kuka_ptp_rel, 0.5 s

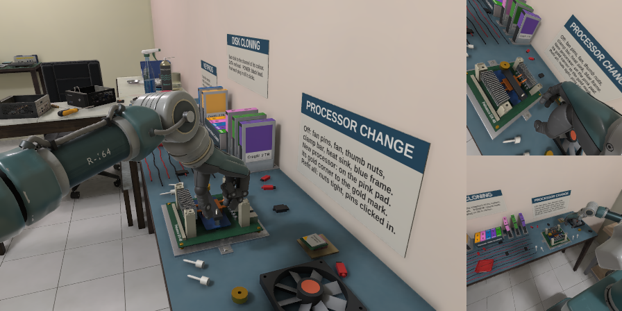R joints 71 72 -68 109 76 -59 16, 543 -263 106, 0 1 -100, 93 37 1, 35, tips 15 22 125, 24 72 126, 6 72 125, -10 40 66, -22 39 59. Torso joints 608. Base. Camera 371 -773 429, 34 86 -38, 93 -37 -1

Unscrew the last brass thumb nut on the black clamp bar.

PTP_REL {A1 4.83, A2 -17.92, A3 -5.03, A4 4.80, A5 -20.20, A6 -17.76, A7 37.03}
GRIP(35.0)
